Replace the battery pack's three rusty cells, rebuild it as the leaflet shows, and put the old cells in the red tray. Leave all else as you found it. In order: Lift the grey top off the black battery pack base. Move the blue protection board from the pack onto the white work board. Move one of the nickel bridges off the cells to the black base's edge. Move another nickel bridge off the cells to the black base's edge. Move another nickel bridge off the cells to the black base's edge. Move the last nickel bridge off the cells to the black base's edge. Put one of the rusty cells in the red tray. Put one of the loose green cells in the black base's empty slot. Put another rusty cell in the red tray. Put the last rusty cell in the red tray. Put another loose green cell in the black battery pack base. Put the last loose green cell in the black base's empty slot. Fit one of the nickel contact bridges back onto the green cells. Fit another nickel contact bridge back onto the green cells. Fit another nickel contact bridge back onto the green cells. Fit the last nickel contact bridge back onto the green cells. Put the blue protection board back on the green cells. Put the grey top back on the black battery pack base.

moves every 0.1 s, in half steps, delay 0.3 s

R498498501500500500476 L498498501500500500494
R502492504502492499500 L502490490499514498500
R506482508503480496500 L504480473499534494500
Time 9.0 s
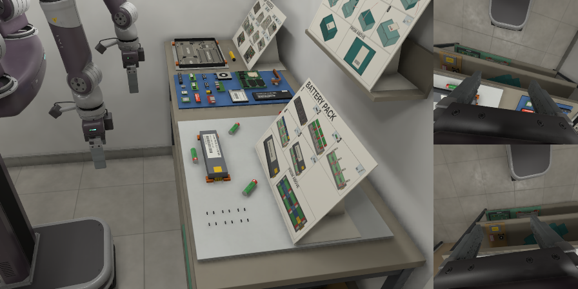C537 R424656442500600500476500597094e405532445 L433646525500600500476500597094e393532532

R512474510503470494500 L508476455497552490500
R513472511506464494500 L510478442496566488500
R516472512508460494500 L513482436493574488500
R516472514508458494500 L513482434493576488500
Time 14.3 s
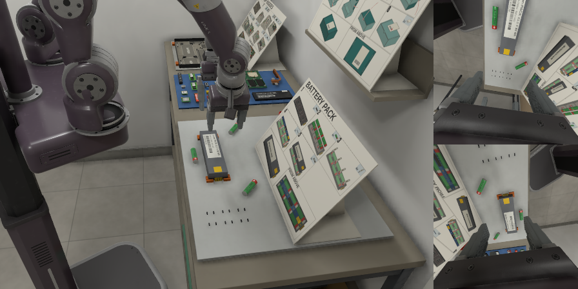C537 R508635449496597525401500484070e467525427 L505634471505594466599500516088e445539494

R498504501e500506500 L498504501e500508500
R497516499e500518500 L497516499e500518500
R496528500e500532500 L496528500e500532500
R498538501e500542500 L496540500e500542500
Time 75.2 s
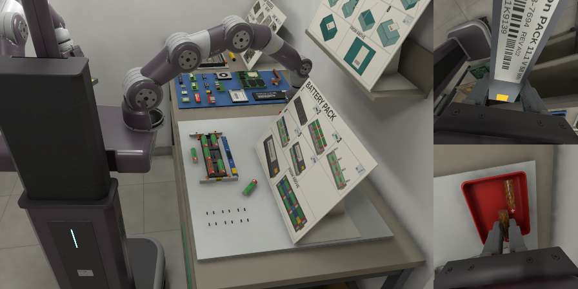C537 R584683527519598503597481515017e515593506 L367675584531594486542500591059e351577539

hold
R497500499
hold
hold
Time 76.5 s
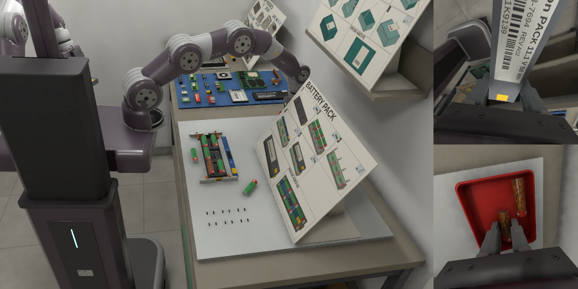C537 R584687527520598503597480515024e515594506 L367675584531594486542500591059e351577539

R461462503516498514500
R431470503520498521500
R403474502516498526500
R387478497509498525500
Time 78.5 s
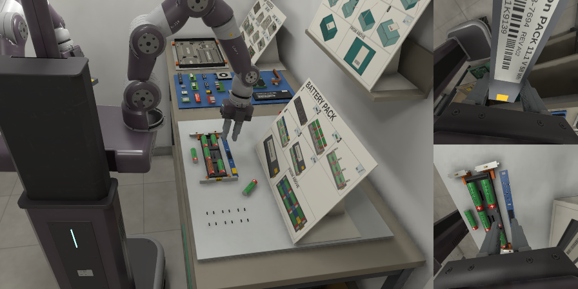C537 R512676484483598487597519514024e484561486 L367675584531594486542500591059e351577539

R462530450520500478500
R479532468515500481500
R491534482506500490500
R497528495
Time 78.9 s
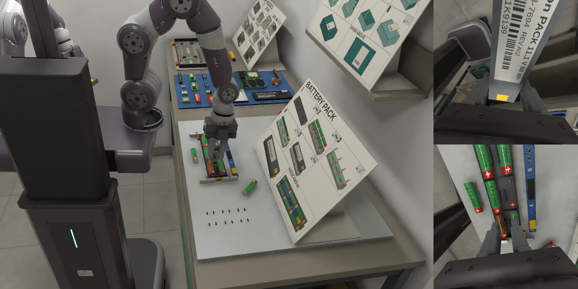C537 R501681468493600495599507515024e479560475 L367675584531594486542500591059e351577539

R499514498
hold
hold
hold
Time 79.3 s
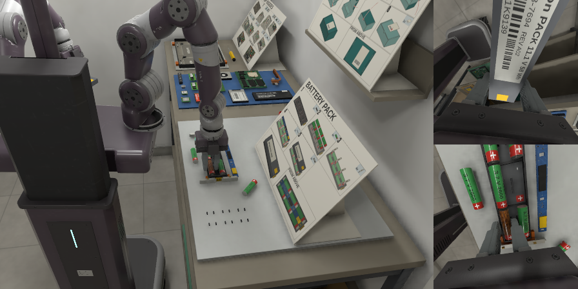C537 R500688466500600501599500515024e482563471 L367675584531594486542500591059e351577539

hold
hold
R500500500
hold
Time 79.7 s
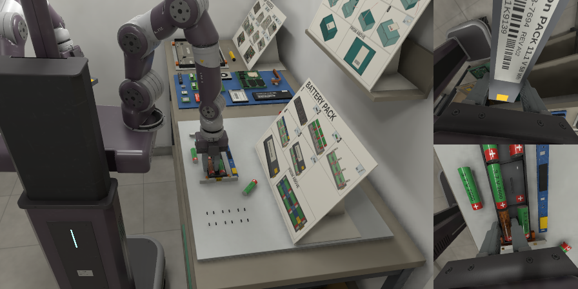C537 R500688466500600500599500515024e482563471 L367675584531594486542500591059e351577539

hold
R500500500500500500488
hold
hold
hold
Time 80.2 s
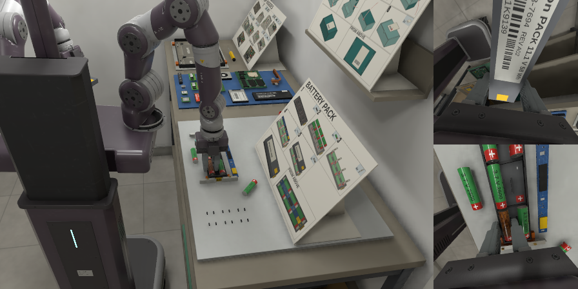C537 R500688466500600500599500515017e482563471 L367675584531594486542500591059e351577539

R498486501
R498464501
R506452511507500496500
R521458527519500490500
R542468553530500484500
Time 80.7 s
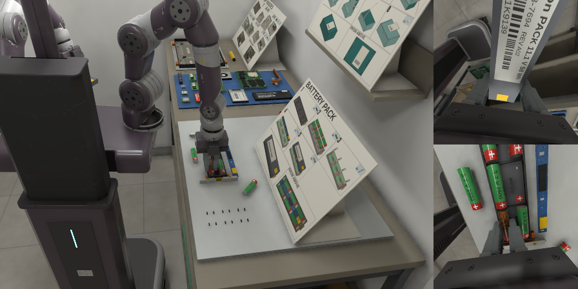C537 R500686466500600500599500515017e479561472 L367675584531594486542500591059e351577539

R562470578532500483500e491500514
R572472593530500484500e508498519
R573474599526500486500e512504523
R570478601524500485500
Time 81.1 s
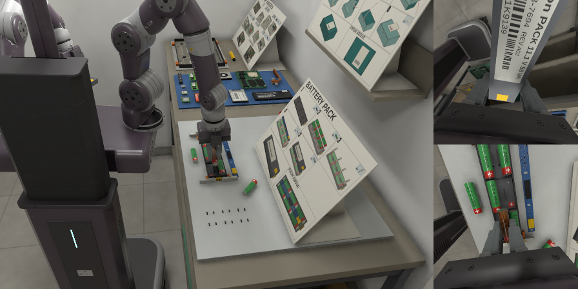C537 R505678474507599514598491515017e473558475 L367675584531594486542500591059e351577539

R566480603520500487500
R567482600517500489500
R568484597512500489500
R571488596509502491500
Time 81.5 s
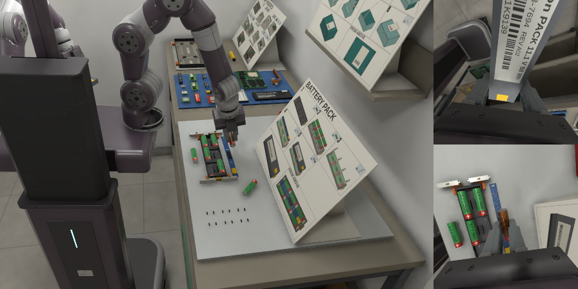C537 R520674495516594529597480512017e477560481 L367675584531594486542500591059e351577539

R577490593505502493500
R584494585501502493500
R591498576497500495500
R597502566492502498500
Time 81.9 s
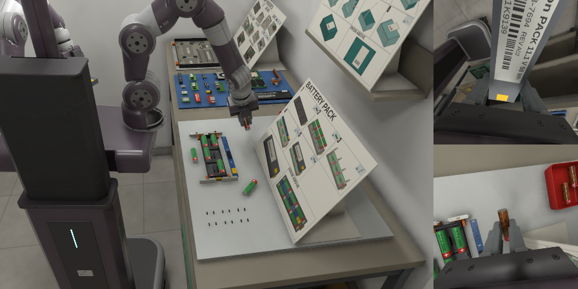C537 R534672515521591535596474510017e484563489 L367675584531594486542500591059e351577539

R602506559487502498500
R604510551482502500500
R605516544476502502500
R589522532472502503500
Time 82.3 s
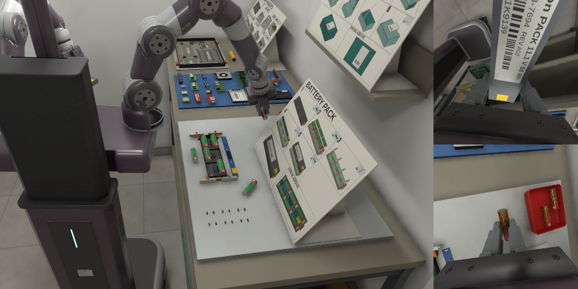C537 R553672530523593530596473511017e497568499 L367675584531594486542500591059e351577539

R568524516470504503500
R541518505473504501500
hold
hold
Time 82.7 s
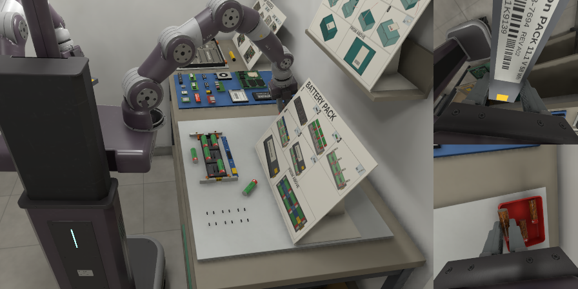C537 R573677538519597512597479515017e509583509 L367675584531594486542500591059e351577539

hold
hold
hold
R501512497
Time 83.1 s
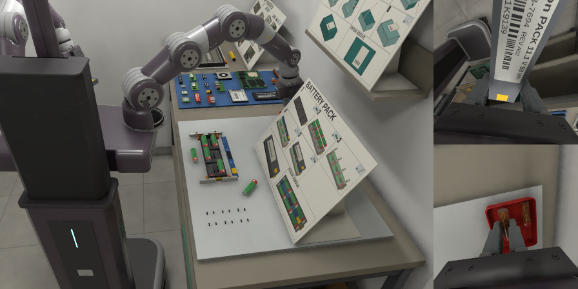C537 R576678538520598503597480515017e510586512 L367675584531594486542500591059e351577539

R501526497
R500534500
R500532500
R499524498
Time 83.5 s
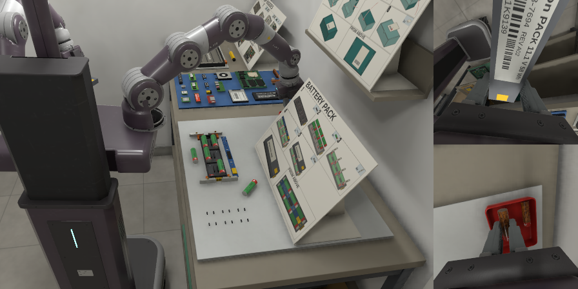C537 R577681538520598503597480515017e511588512 L367675584531594486542500591059e351577539

R499516498
R499508498
hold
hold
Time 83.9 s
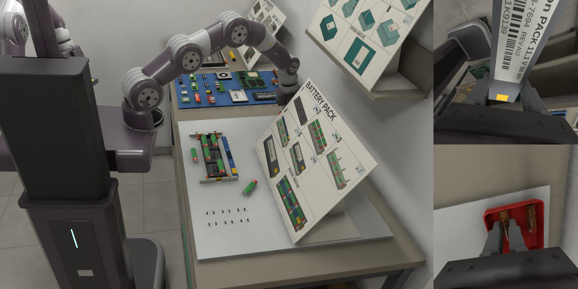C537 R577687538520598503597480515017e513592513 L367675584531594486542500591059e351577539

hold
R496502497501500502510
R496502497501500502507
hold
R499496498
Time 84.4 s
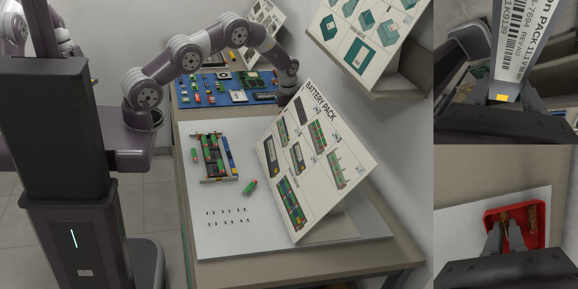C537 R577687538520598503597480515017e513592513 L367675584531594486542500591059e351577539

R499486498
R499474498
R499462498
R497458499
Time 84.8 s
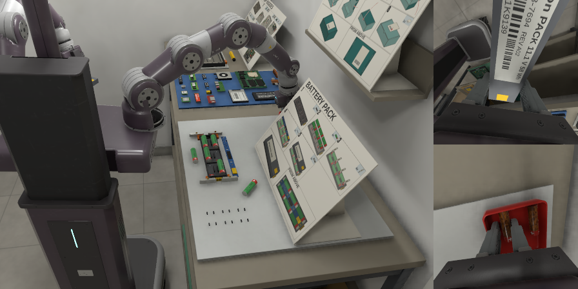C537 R577688538519598503597481515024e513592513 L367675584531594486542500591059e351577539

R487458493499508503512
R469464485499520507500
R445468473501528511500
R420474461499530512500
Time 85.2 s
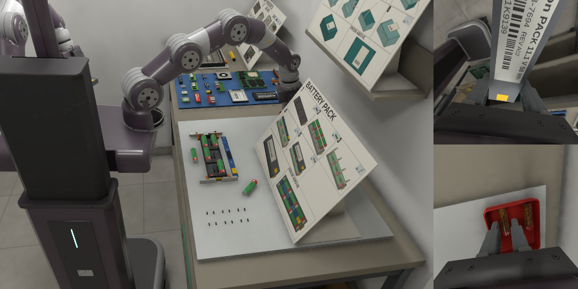C537 R577681538519598503597480514026e511587512 L367675584531594486542500591059e351577539

R403478450498528513500
R396484442497522511500
R400488436498518508500
R405490428497514506500
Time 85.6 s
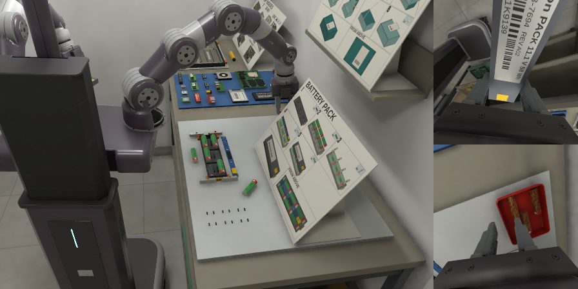C537 R565675532513599500599487496036e504576508 L367675584531594486542500591059e351577539

R412492420497512506500
R421496411497510506500
R434500402497510506500
R446500395496510505500
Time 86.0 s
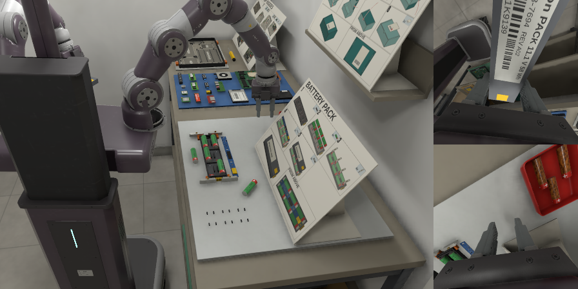C537 R545673519509600497598491484036e493565501 L367675584531594486542500591059e351577539

R459502390497510504500
R468504385497510504500
R479506384497510504500
R486508385499510503500
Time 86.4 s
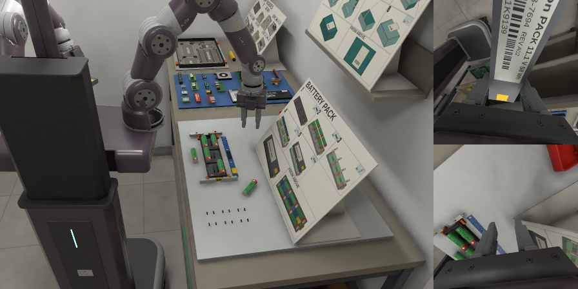C537 R532673499506600495597493477036e488560491 L367675584531594486542500591059e351577539

R492508384499512503500
R497510384501516502500
R502514385501518502500
R506518388501524502500
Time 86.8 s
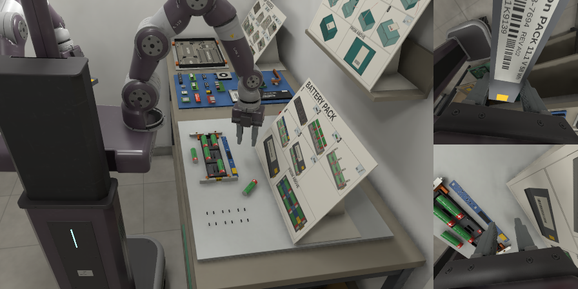C537 R529674476504600496595495470036e488560479 L367675584531594486542500591059e351577539

R505522402504528503500
R503524426504530503500
R501518456503524501500
R500508479500512500500
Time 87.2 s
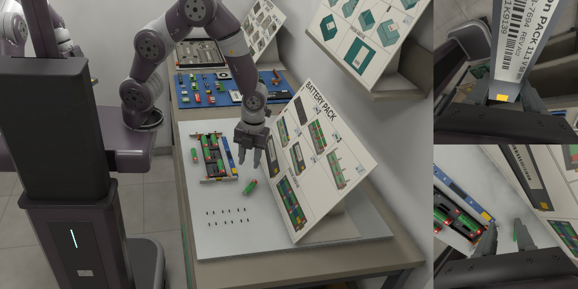C537 R529678453501600498590498456036e492564466 L367675584531594486542500591059e351577539

hold
hold
hold
R497514499
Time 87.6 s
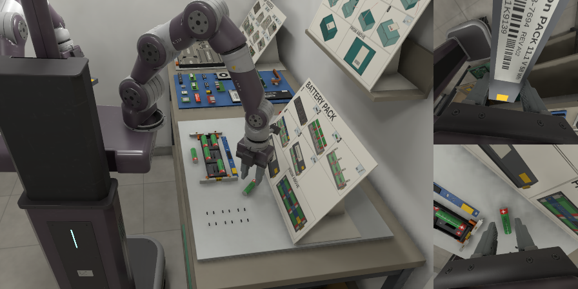C537 R530681446500600500583500444036e494566462 L367675584531594486542500591059e351577539

R496528497500502500500
R496534497
R496530497
R496518500
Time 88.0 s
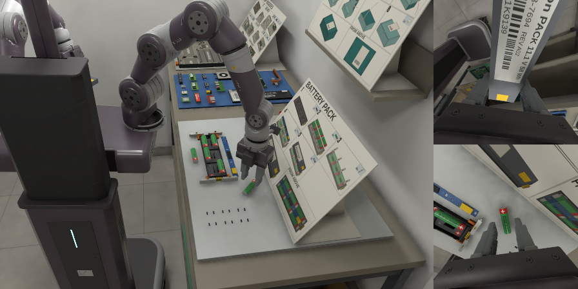C537 R530683446500600500583500444036e495568461 L367675584531594486542500591059e351577539

R497506499
hold
hold
R497498499500500500476
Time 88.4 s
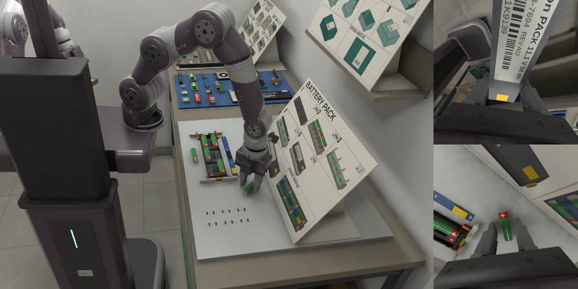C537 R529688445500600500583500444036e497571460 L367675584531594486542500591059e351577539

hold
hold
hold
R500494500
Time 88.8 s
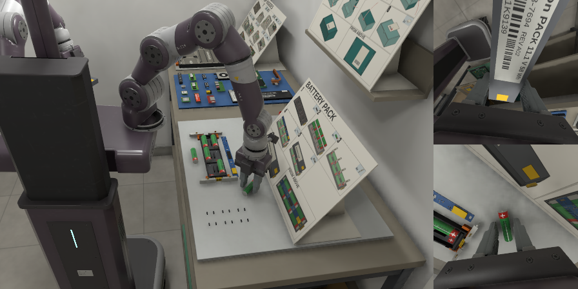C537 R529688445500600500583500444017e497571460 L367675584531594486542500591059e351577539

R500484500
R499472498
R497466499
R497468499
R497480499
